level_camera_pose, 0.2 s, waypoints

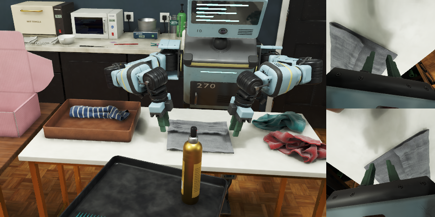R 11 605 1119, 18 98 5, 36 -12 92, 31. L 279 605 1087, -15 98 9, 17 12 -98, 31. Base. Camera 1477, 0 43 90, 100 -1 0
R503651530518598505536488592031 L570651522485598509517512402031 B500500500

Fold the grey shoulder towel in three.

R503651526509600503524495597031 L569651519493600505504505400031
